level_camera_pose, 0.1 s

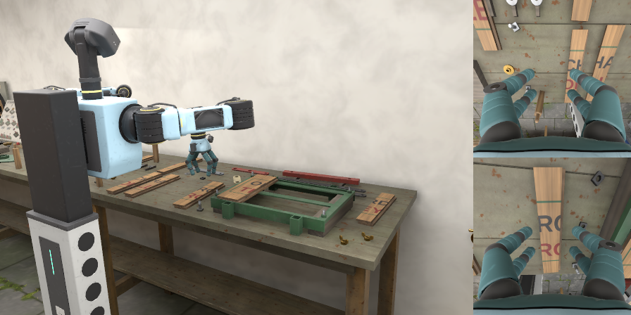R -149 442 1489, 7 100 -2, 87 -7 -49, 58, tips 18 -37 131, 19 37 131, -19 37 132, -19 -37 131. L -495 363 1730, 0 100 0, 83 0 -56, 51, tips 19 33 131, 19 -34 131, -19 -34 131, -19 34 131. Base. Camera 1357, -1 25 97, 100 4 0
R463610622507600498587493451058t500500500i500500500m500500500r500500500 L376591683500600500583500444051t500500500i500500500m500500500r500500500 B500500500

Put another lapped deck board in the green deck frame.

R460620617507600497587493452057m500500499
